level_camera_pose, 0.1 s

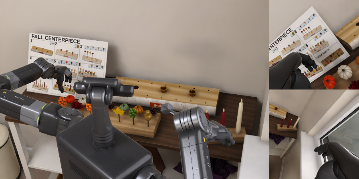R 160 986 908, 0 100 0, 72 0 69, 96, tips 15 -12 123, 21 106 124, 4 106 125, -13 107 122, -28 104 102. L -397 1284 1621, 3 100 8, -30 9 -95, 53, tips 15 -13 125, 24 -80 125, 6 -80 125, -10 -40 66, -22 -39 59. Base. Camera 1446, -4 63 77, 100 6 0
R540747477500600500572500569096t500500500i500500500m500500500r500500500l500500500 L401821655503600508470509405053t500500500i500500500m500500500r500500500l500500500 B500500500

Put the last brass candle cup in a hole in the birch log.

L387824653503600508472508404053t500501500
